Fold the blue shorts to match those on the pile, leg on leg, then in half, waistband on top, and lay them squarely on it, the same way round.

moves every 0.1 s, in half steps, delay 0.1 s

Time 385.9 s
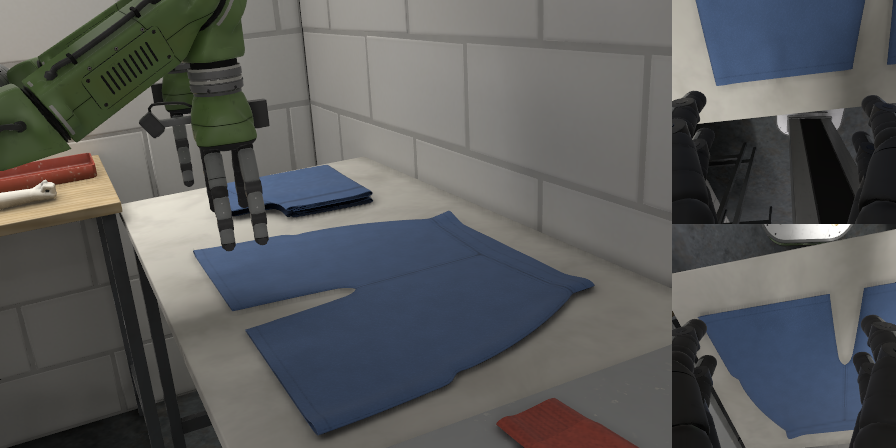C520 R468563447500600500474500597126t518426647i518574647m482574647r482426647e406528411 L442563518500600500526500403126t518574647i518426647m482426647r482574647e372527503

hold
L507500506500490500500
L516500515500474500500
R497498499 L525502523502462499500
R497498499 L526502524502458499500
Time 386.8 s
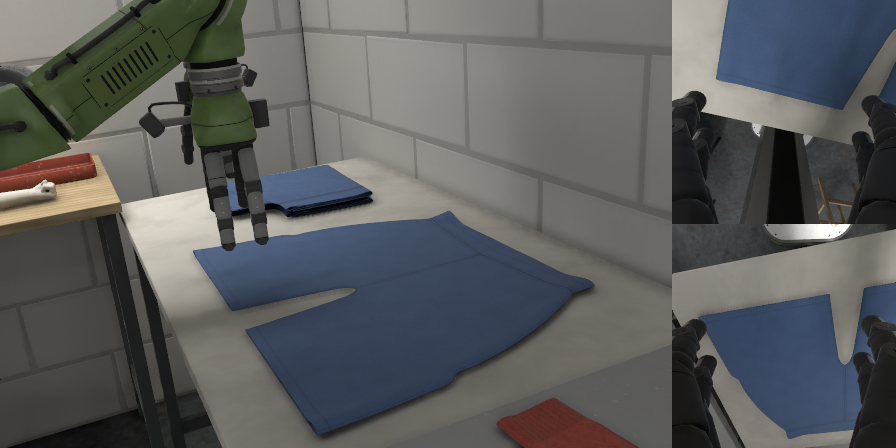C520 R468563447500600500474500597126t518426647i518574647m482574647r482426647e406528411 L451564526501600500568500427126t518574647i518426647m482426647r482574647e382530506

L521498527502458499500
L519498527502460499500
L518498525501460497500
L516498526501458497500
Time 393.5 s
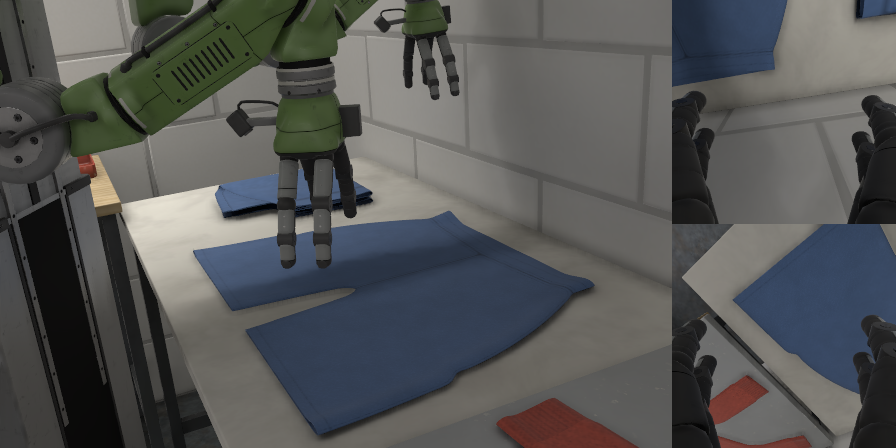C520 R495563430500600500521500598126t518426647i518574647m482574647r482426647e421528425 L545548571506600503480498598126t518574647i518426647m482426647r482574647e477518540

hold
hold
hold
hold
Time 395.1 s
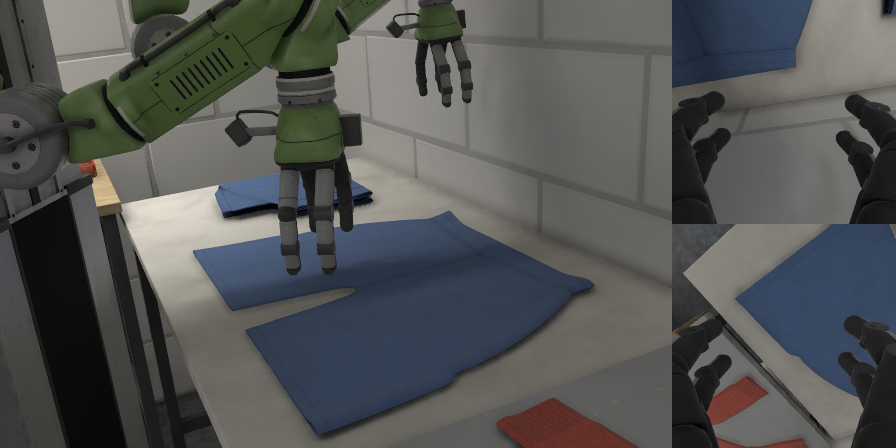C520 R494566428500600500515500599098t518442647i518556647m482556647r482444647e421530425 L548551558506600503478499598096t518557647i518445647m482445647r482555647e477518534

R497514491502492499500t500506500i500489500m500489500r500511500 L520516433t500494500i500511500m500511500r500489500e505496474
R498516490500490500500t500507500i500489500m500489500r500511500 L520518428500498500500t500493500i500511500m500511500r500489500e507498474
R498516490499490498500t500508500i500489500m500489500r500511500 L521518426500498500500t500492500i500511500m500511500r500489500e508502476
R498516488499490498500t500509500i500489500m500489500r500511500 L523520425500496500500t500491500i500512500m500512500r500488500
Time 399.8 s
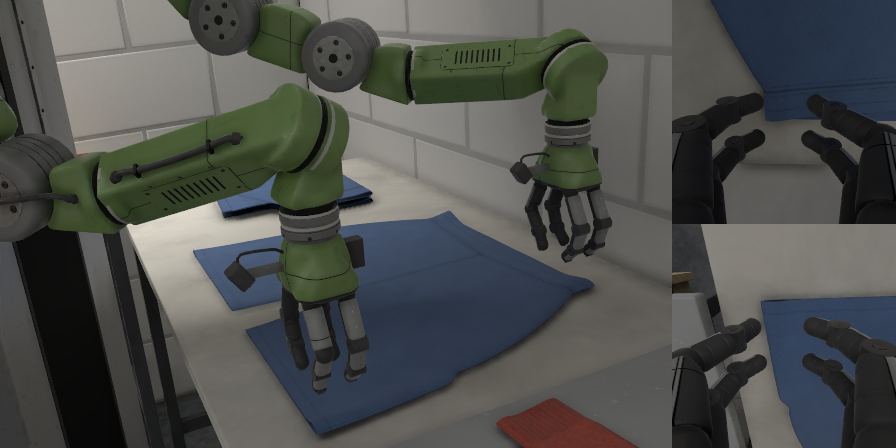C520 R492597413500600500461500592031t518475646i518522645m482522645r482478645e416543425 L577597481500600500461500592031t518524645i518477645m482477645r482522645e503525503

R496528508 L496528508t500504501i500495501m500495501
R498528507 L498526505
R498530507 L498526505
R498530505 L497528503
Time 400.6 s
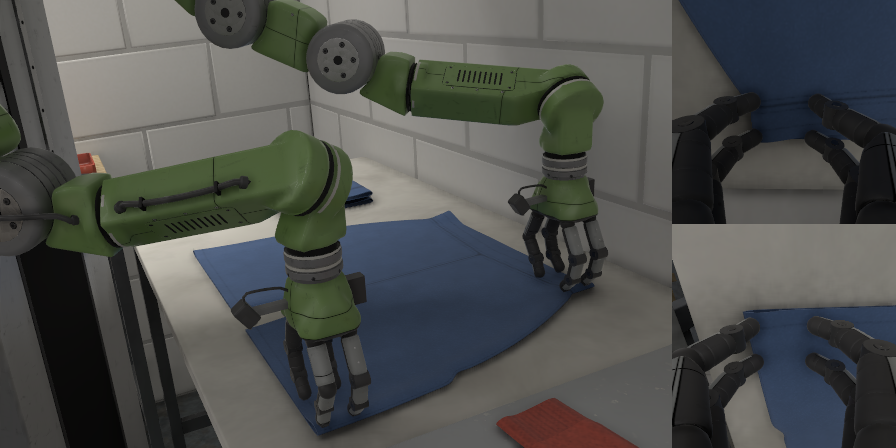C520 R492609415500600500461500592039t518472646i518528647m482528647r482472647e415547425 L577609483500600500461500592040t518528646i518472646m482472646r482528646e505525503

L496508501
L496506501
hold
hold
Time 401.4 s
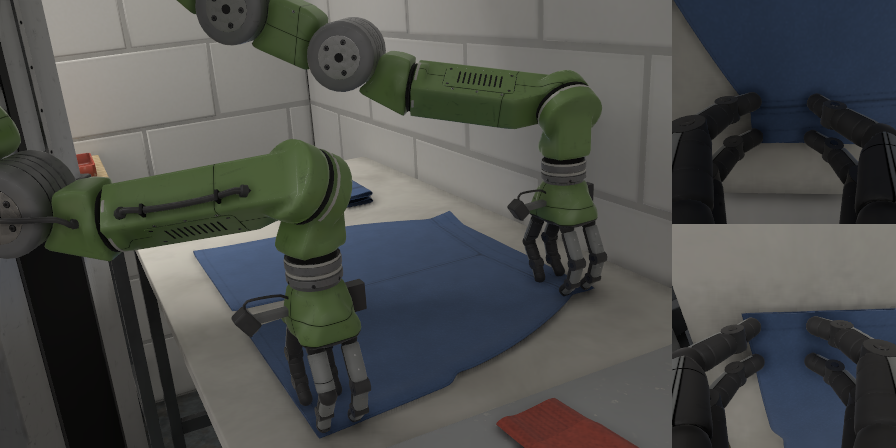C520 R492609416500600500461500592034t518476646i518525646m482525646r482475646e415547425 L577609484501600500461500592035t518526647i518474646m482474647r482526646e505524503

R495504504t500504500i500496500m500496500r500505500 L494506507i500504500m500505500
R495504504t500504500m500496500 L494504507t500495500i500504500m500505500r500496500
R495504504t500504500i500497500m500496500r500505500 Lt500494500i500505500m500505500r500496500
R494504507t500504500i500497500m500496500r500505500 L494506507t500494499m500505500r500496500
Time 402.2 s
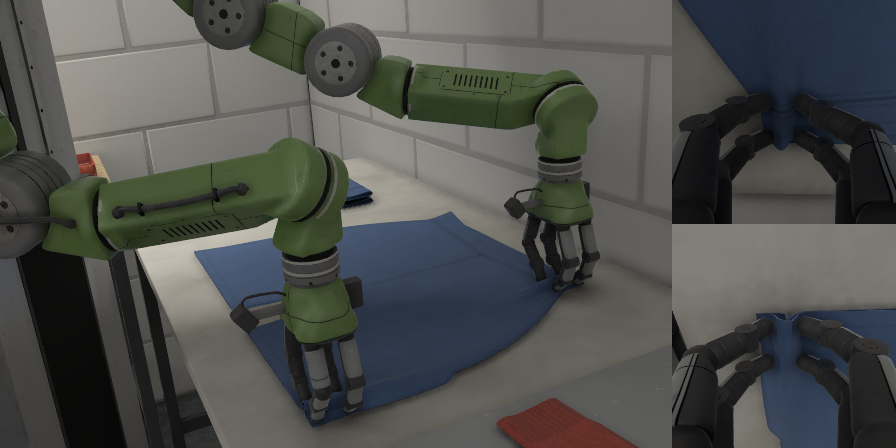C520 R491609418500600500461500592016t518486646i518518646m482518646r482484647e414547425 L576609486500600500461500592016t518514647i518482647m482485647r482516646e503527505

Rt500505500i500496500m500496500r500506500 L494504507t500494500i500505500m500505500r500496500
R493506505t500505500i500495500m500495500r500506499 Lt500494500i500505500m500505500r500496501
Rt500505500m500495500r500506499 L495506504t500494500i500505500m500506500r500496501
Rt500501500i500495500m500495500r500506500 Lt500493499i500506500m500506500r500495500
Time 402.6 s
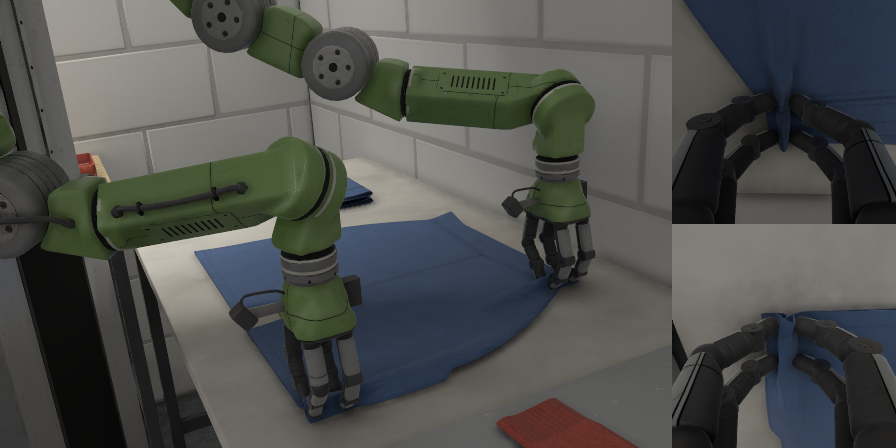C520 R491609419501600500461500592010t518489647i518515647m482514647r482488647e414547425 L576609486501600500461500592008t518510648i518486647m482489647r482513647e503527505

R496506501t500501499i500497500m500494500 Lt500498499i500507499m500507499r500494499
Ri500499499m500493499r500506499 Li500503499m500508499r500493499
Rt500503499i500498499m500497499r500503499 Lt500497499i500504499m500504499r500497499
Rt500514494i500481492m500481491r500519491 Lt500485493i500520491m500520490r500481491
Rt500525487i500466482m500466480r500534479 Lt500474485i500535479m500534477r500466479
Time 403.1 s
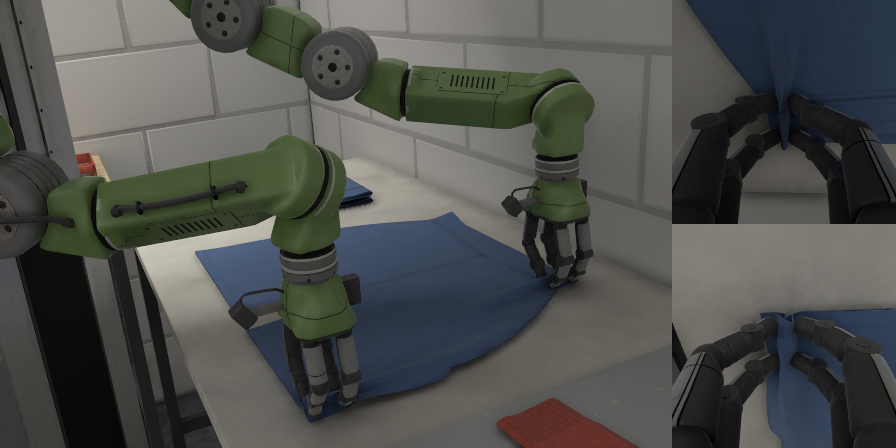C520 R491609419501600500461500592010t518489647i518515647m482513648r482490647e414547425 L575609486501600500461500592005t518508648i518487648m482491648r482512648e503528505

Rt500531480i500457471m500457469r500542469 Lt500468479i500543468m500544466r500457468
Rt500527482i500462473r500539471 Li500543469m500543467
Lr500458469
Rt500526483
hold
R496500500 L496502501
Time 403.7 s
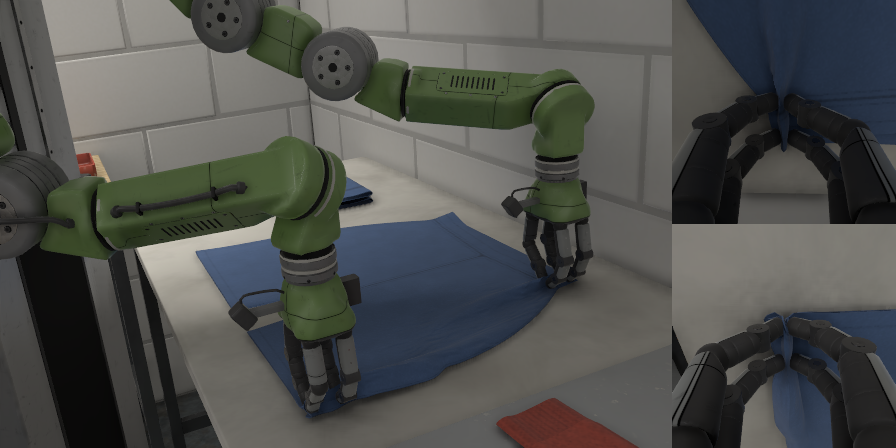C520 R491609419501600501461500592000t518495645i518510645m482511646r482495645e414547425 L576609486501600500461500592002t518506646i518489647m482492647r482510647e503528505

R494492502 L495498504
R493484505 L495494504
R494476507 L495488504
R495468508 L496482506
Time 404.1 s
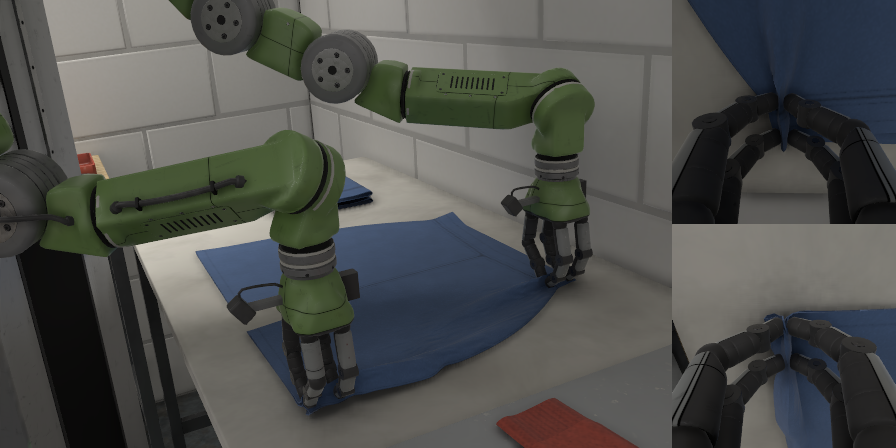C520 R490606420500600500461500592000t518495645i518510645m482511646r482495645e413546425 L575608487500600500461500592002t518506646i518489647m482492647r482510647e502529506

R493466511 L496480506
R490464514 L496478506
R491462516 L494480507
R492460518 L496478508
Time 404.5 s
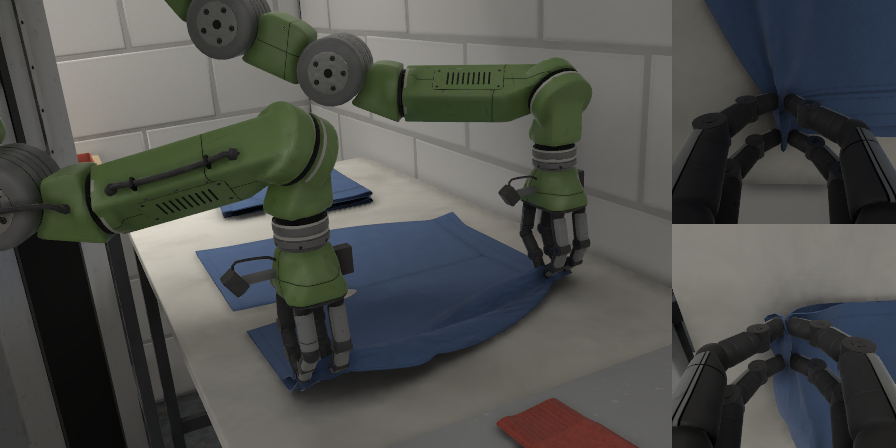C520 R489598423500600500461500592000t518495645i518510645m482511646r482495645e412544425 L574604488500600500461500592001t518506646i518489647m482492647r482510647e500530506

R490460519 L495476508
R489458521 L495476510
R488458524 L493478511
R487458528 L494478513
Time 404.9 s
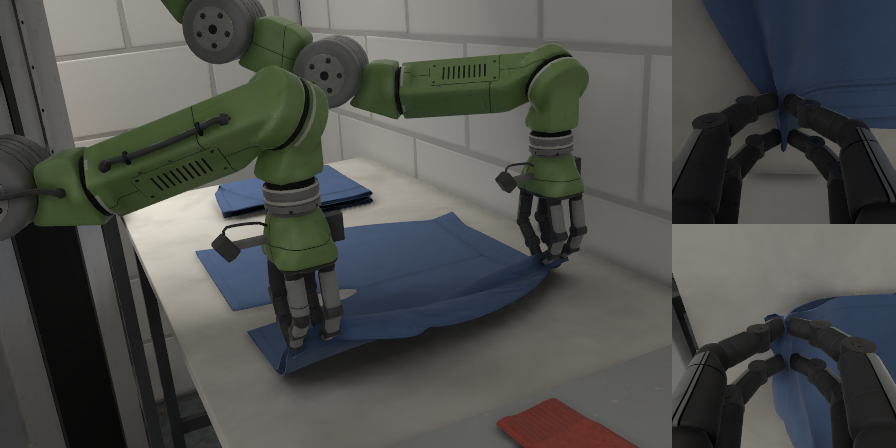C520 R487590427500600500461500592000t518495645i518510645m482511646r482495645e411541425 L574600490501600500461500592001t518506646i518489647m482492647r482510647e498530507

R485460529 L492478514
R484462532e496478495 L492476514e499500503
R484464532e499486498 L490480514e496498506
R485464533 L493480515
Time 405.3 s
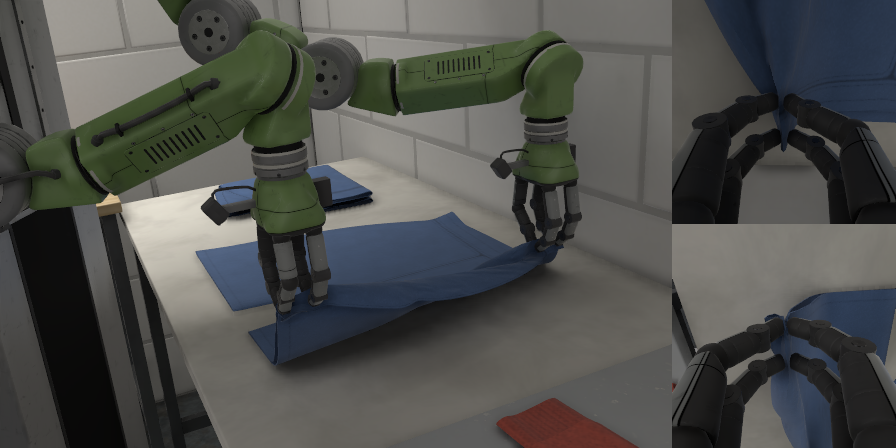C520 R484582433500600500461500592000t518495645i518510645m482511646r482495645e410538424 L573595492500600500461500592001t518506646i518489647m482492647r482510647e497531509

R485466533 L493482515
R484470532 L493484515
R484472532 L492484514
R485476529 L492486514
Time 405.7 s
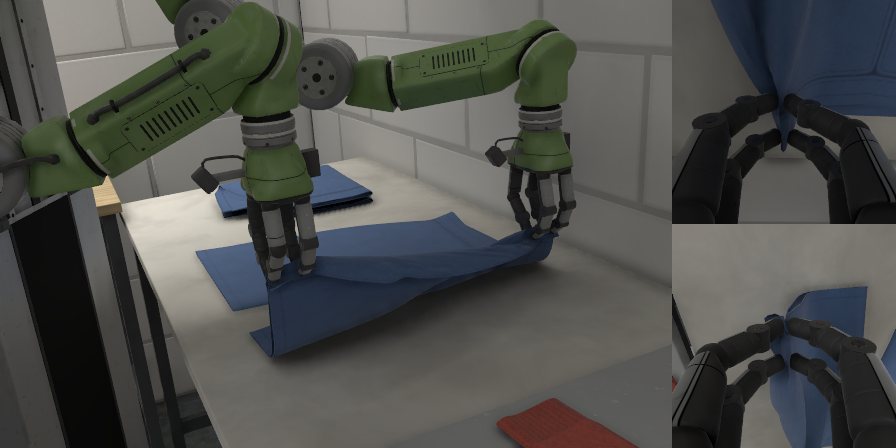C520 R481576440500600500461500592000t518495645i518510645m482511646r482495645e409535423 L571592496500600500461500592001t518506646i518489647m482492647r482510647e495531510

R486478526 L494486513
R488482524 L493490511
R491486521 L493492509
R492492514e499488498 L496494506e499502503
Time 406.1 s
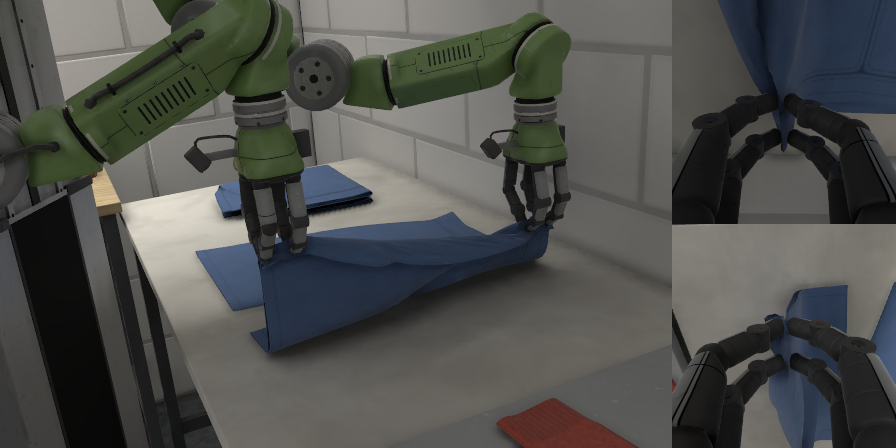C520 R479572445500600500461500592000t518495645i518510645m482511646r482495645e410534422 L570590498500600500461500592001t518506646i518489647m482492647r482510647e494532512

hold
R496498501 L498498501
hold
hold
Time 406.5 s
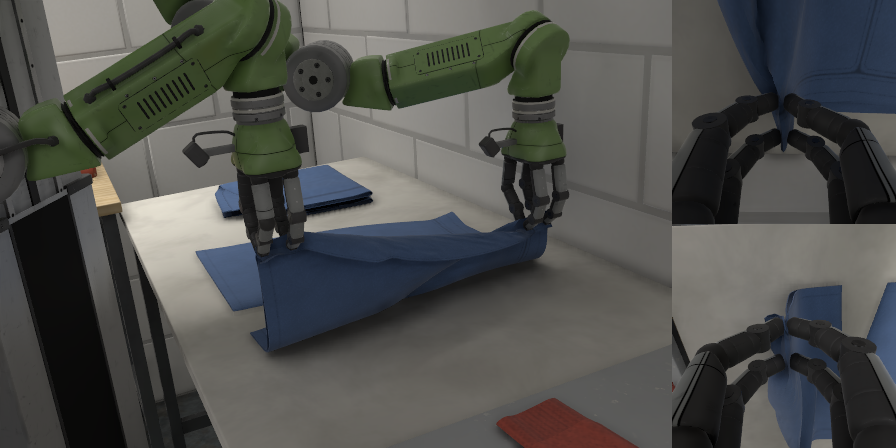C520 R479572446500600500461500592000t518495645i518510645m482511646r482495645e409532422 L570590498500600500461500592001t518506646i518489647m482492647r482510647e494532512

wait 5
B498503500
B492512500
B483525500
B475536500
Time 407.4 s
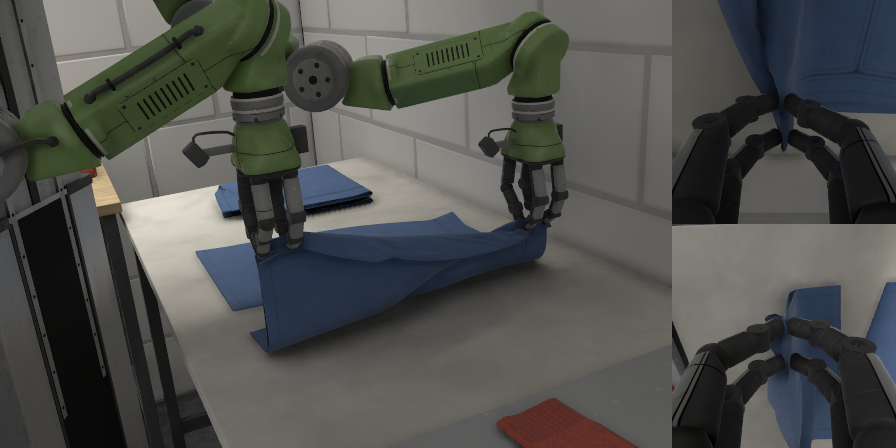C520 R478572447500600501461499592000t518495645i518510645m482511646r482495645e407532427 L569590500500600501461499592001t518506646i518489647m482492647r482510647e492532517

B470545500
B466551500
B465552500
B465550500
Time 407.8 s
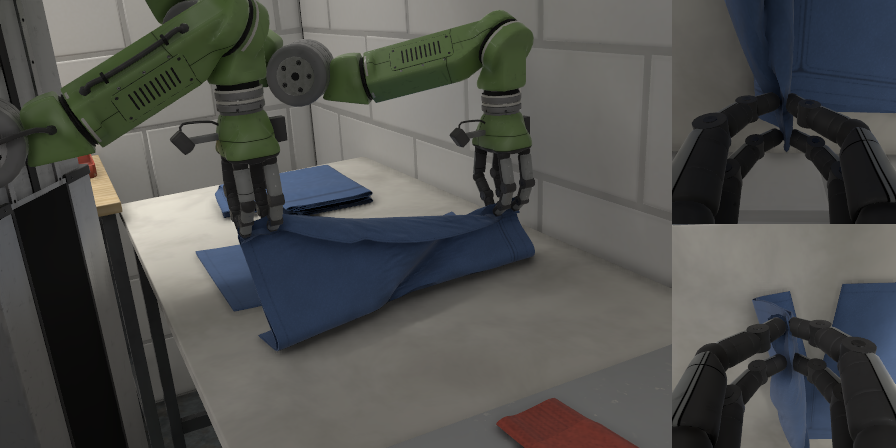C520 R469571470500600500461500592000t518495645i518510645m482511646r482495645e398532449 L560590523500600500461500592001t518506646i518489647m482492647r482510647e483532539

B469545500
B474538500
B482527500
B490516500
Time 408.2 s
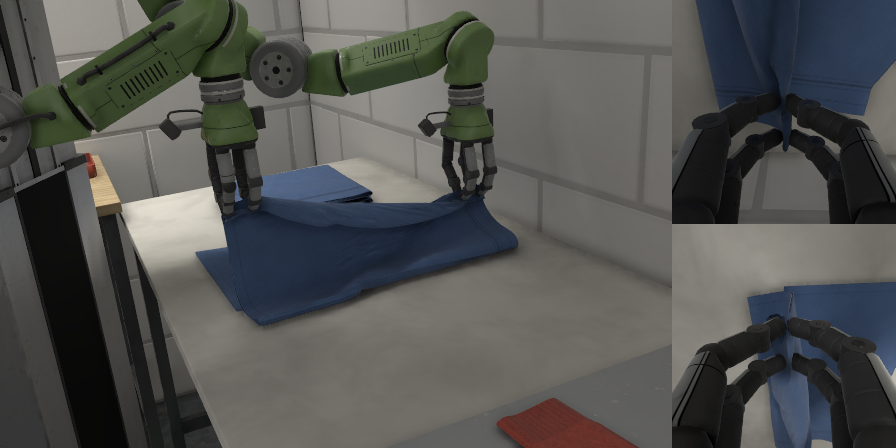C520 R460571492500600500461500592000t518495645i518510645m482511646r482495645e391532467 L551590544500600500461500592001t518506646i518489647m482492647r482510647e476532557

hold
hold
hold
hold
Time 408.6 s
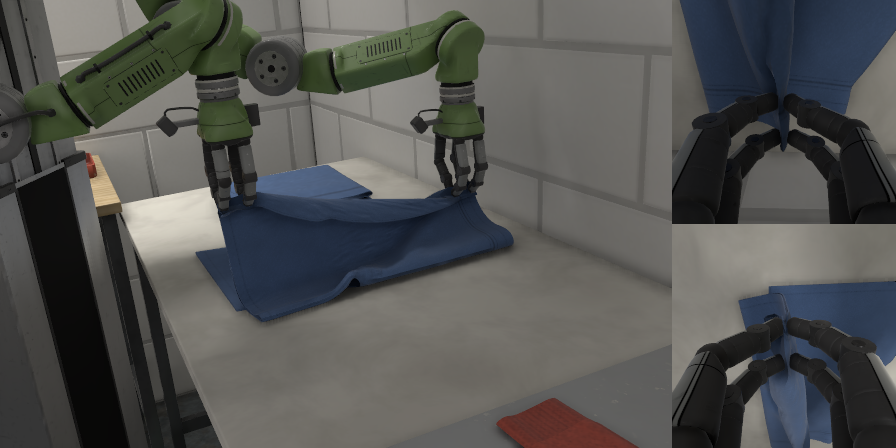C520 R460572492500600500461500592000t518495645i518510645m482511646r482495645e390532469 L551590545500600500461500592001t518506646i518489647m482492647r482510647e475532558

hold
hold
hold
hold
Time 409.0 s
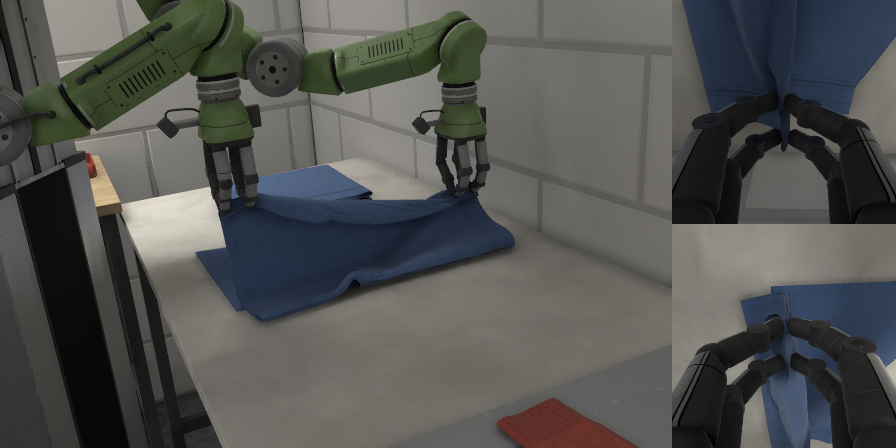C520 R460572493500600500461500592000t518495645i518510645m482511646r482495645e390532469 L551590545500600500461500592001t518506646i518489647m482492647r482510647e475532559

hold
hold
hold
hold
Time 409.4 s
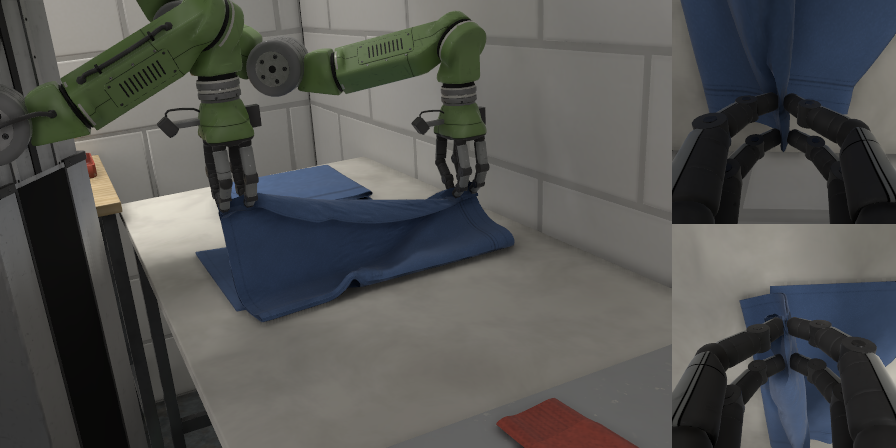C520 R460572492500600500461500592000t518495645i518510645m482511646r482495645e390532469 L551590545500600500461500592001t518506646i518489647m482492647r482510647e475532559

hold
hold
hold
hold
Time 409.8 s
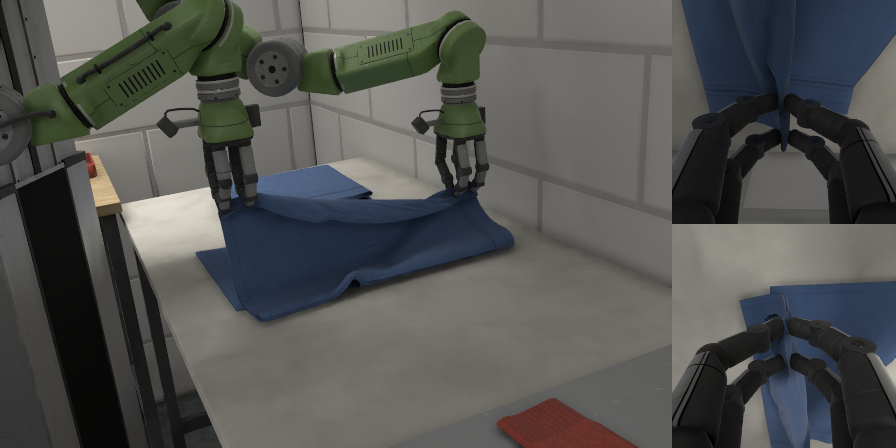C520 R460572493500600500461500592000t518495645i518510645m482511646r482495645e390532469 L551590545500600500461500592001t518506646i518489647m482492647r482510647e475532559

hold
L497498499 B500501500
L499498496 B499502500
L500498496 B498503500
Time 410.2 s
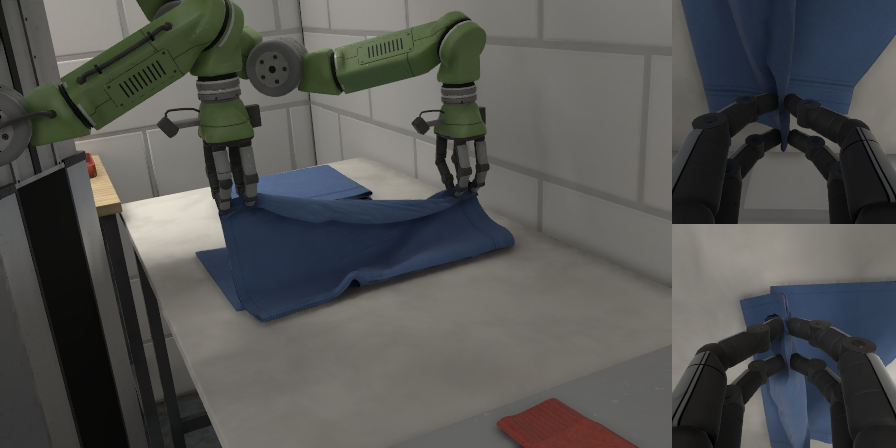C520 R460572493500600500461500592000t518495645i518510645m482511646r482495645e390532469 L551590545500600500461500592001t518506646i518489647m482492647r482510647e475532559

L502498493 B497504500
L503498490 B496505500
L503498486 B495506500
L505498485 B495507500
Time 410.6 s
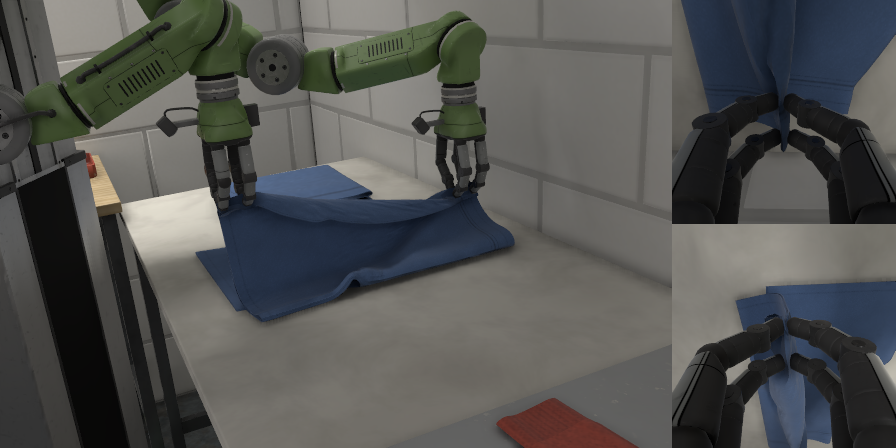C520 R459572495500600500461500592000t518495645i518510645m482511646r482495645e389532471 L551590545500600500461500592001t518506646i518489647m482492647r482510647e475531560

L506498483 B494508500
L508498482 B494508500
L508498480 B494508500
L506496481 B494509500
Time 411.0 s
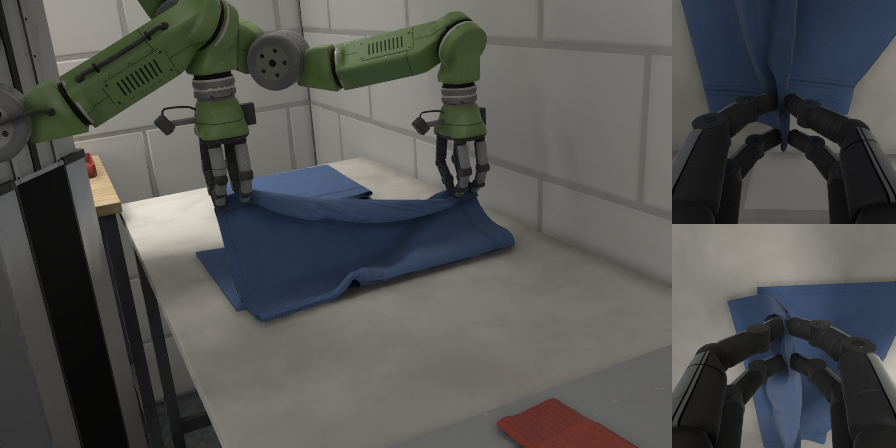C520 R457572499500600500461500592000t518495645i518510645m482511646r482495645e387532475 L551590545500600500461500592001t518506646i518489647m482492647r482510647e476529561

L506498481 B494509500
L506498483 B494509500
L506498483 B494508500
L506498483 B494508500
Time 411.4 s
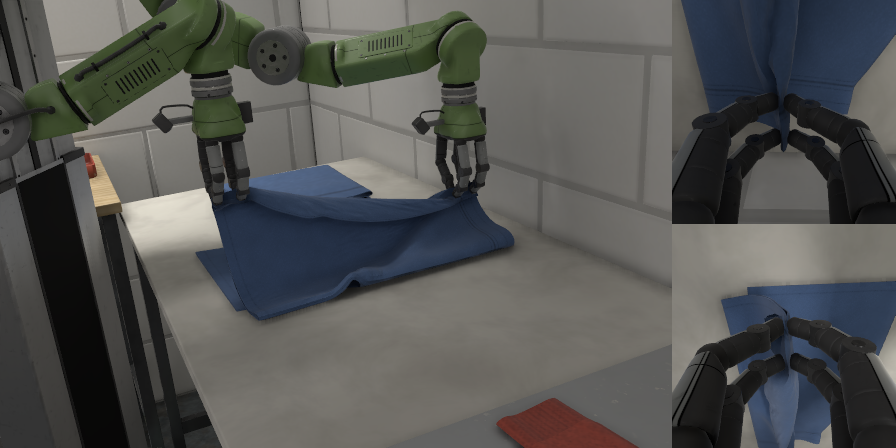C520 R456572503500600500461500592000t518495645i518510645m482511646r482495645e386532479 L551590545500600500461500592001t518506646i518489647m482492647r482510647e476527564

L505498485 B495507500
L504496488 B496506500
L503498490 B497504500
L501500491 B497503500
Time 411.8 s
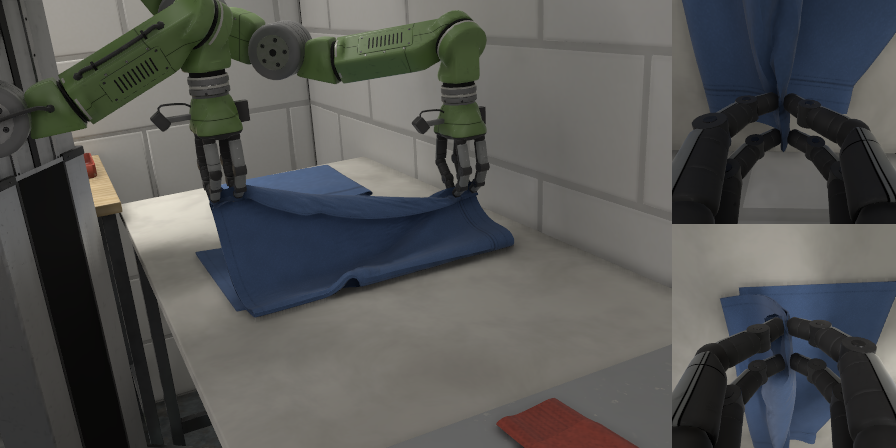C520 R454572506500600500461500592000t518495645i518510645m482511646r482495645e384532482 L551590545500600500461500592001t518506646i518489647m482492647r482510647e477525565

L500498494 B498502500
L499496496
hold
hold
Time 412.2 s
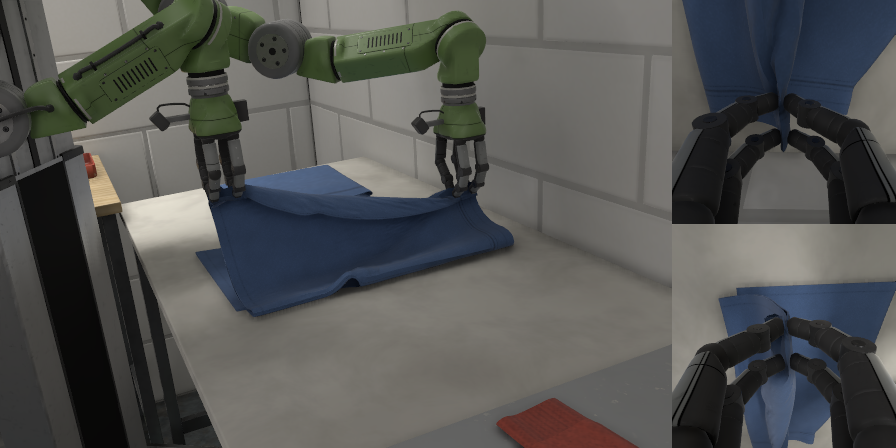C520 R454572506500600500461500592000t518495645i518510645m482511646r482495645e384532482 L551590545500600500461500592001t518506646i518489647m482492647r482510647e476525565

hold
hold
hold
hold
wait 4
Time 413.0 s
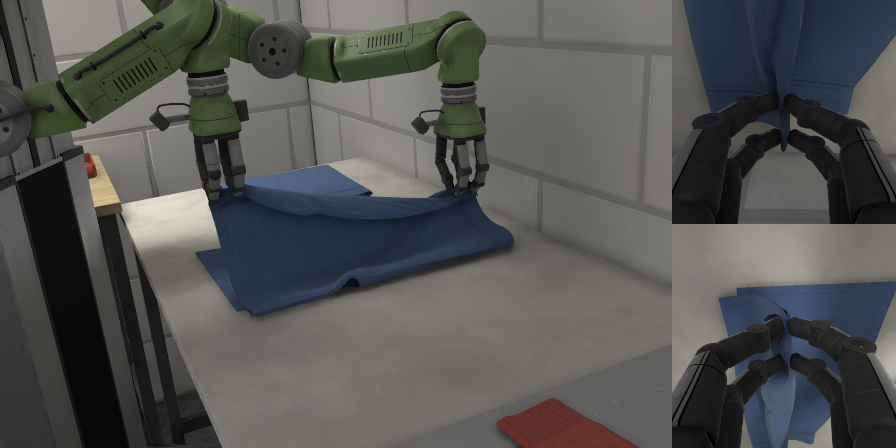C520 R454572506500600500461500592000t518495645i518510645m482511646r482495645e384532482 L551590545500600500461500592001t518506646i518489647m482492647r482510647e476525565

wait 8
R495504508 L497500503e502512499
R489510517 L496502506e499512503
R486514525 L495504508
R485516529 L495502508
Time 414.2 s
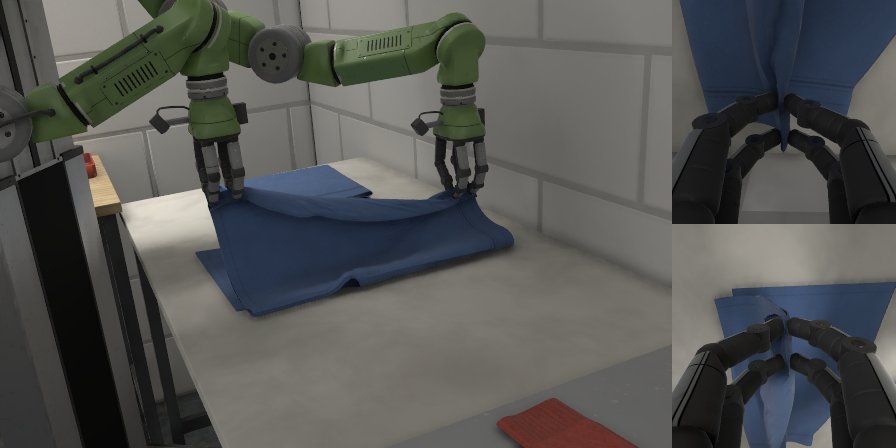C520 R452574510500600500461500592000t518495645i518510645m482511646r482495645e384534482 L551591546500600500461500592001t518506646i518489647m482492647r482510647e476527566

R485522533 L491508510
R482524537 L493508511
R480524539 L493508511
R480526539 L493510511
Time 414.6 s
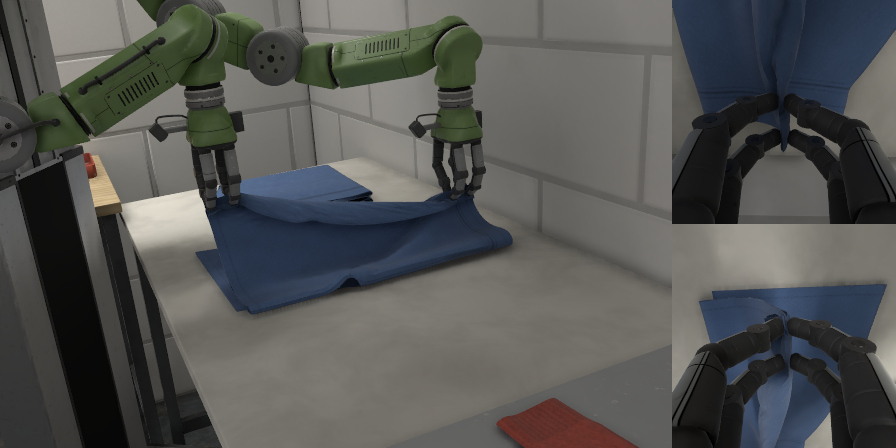C520 R449578516500600500461500592000t518494645i518510645m482511646r482495645e385538481 L550592548500600500461500592001t518506646i518489647m482492647r482510647e475529567

R480528539 L492512512
R480530539 L492512514
R480532539 L494512513
R480534537 L493512511
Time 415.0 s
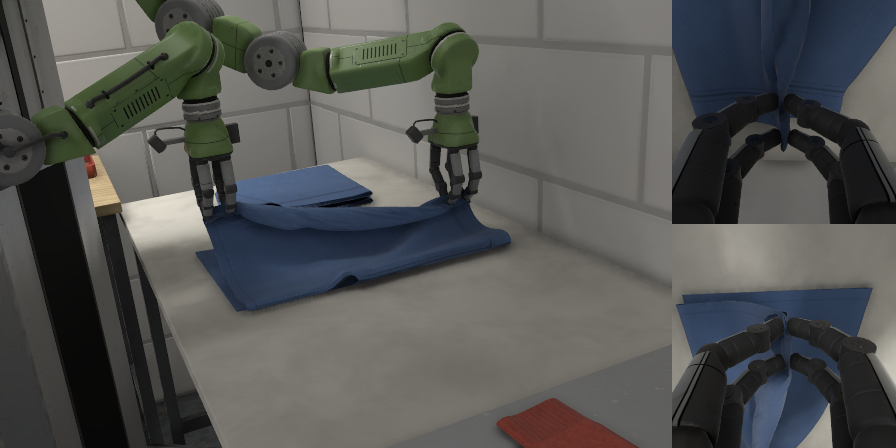C520 R446585524500600500461500592000t518494645i518510645m482511646r482495645e386543480 L549595550500600500461500592001t518506646i518489647m482492647r482510647e473531568

R481534535 L493514509
R483532534 L493514509
R484532532 L495514510
R483532530 L495514510
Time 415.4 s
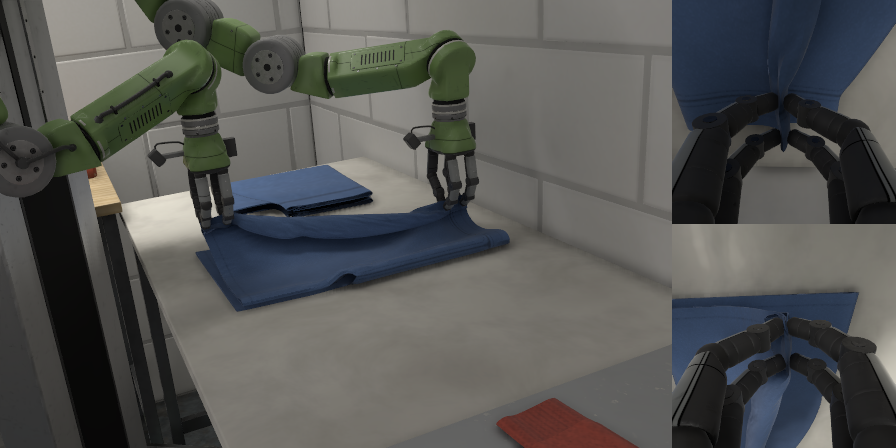C520 R443592532500600500461500592000t518494645i518510645m482511646r482495645e388547480 L548599552500600500461500592001t518506646i518489647m482492647r482510647e472532569

R484532527 L495514510
R488530524 L495514508
R488530519 L495514508
R489528517 L494514507
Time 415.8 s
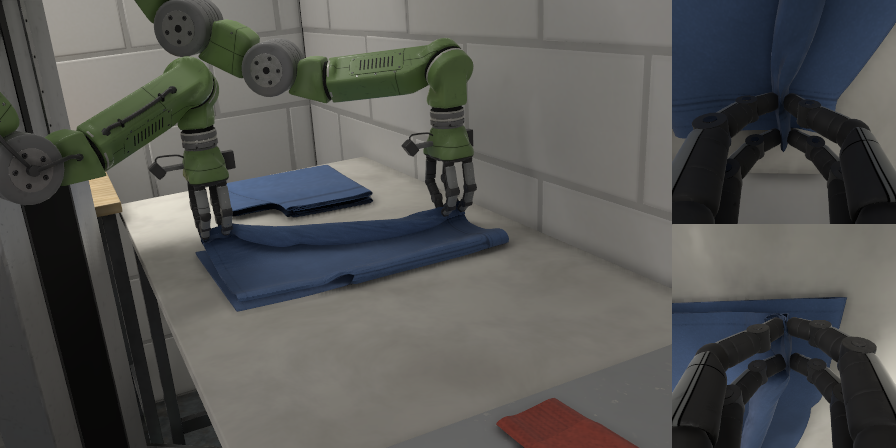C520 R441599537500600500461500592000t518494645i518509645m482511646r482495645e389550481 L547602554500600500461500592001t518506646i518489647m482492647r482510647e471534570

R488526515 L496514506
R490524512 L498514505
R491522510 L498510505
R494520507 L497508503500500500500
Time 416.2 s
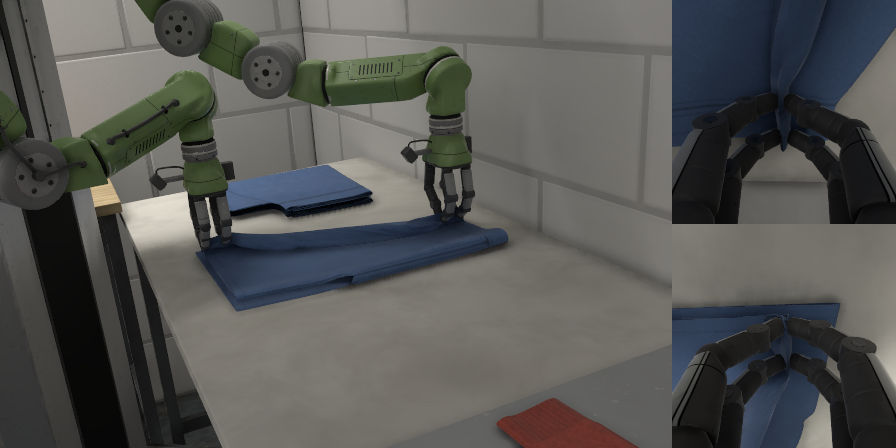C520 R439604540500600500461500592000t518495645i518509645m482511646r482495645e390552481 L547605555500600500461500592001t518506646i518489647m482492647r482510647e471534570

R494516507 L497508503
R495512504 L498506501
R496506501 L498504501
hold
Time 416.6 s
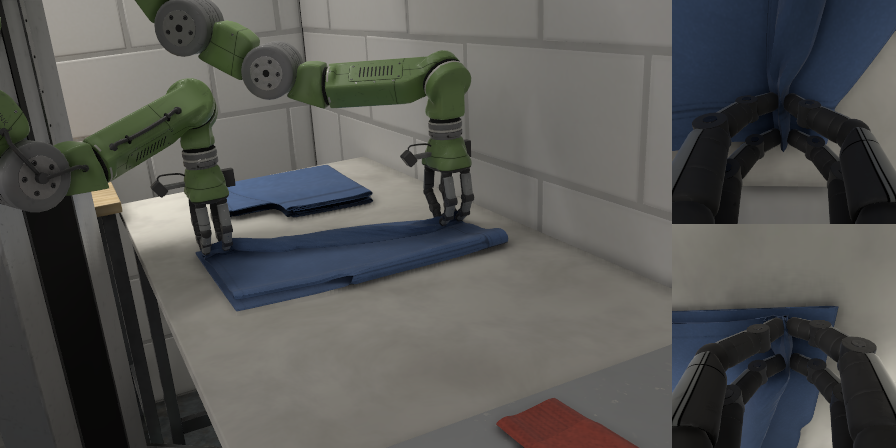C520 R439606541500600500461500592000t518495645i518509645m482511646r482495645e390552482 L546607555500600500461500592001t518506646i518489647m482492647r482510647e471535571

hold
hold
R497490493 L499494496
R500480487 L500488494
R502468482 L501482491
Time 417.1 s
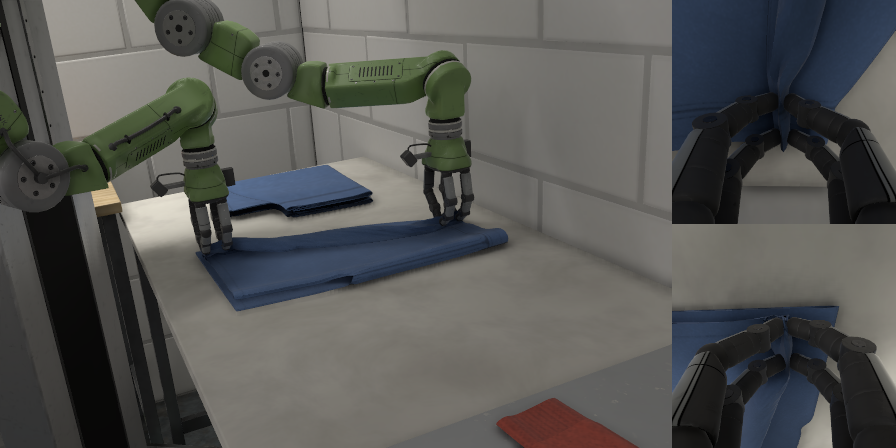C520 R439605540500600500461500592000t518495645i518509645m482511646r482495645e390552481 L546606555500600500461500592001t518506646i518489647m482492647r482510647e471534570

R505462479 L503478490
R507456474 L504474488
R510454471 L503472486
R511452466 L504472483
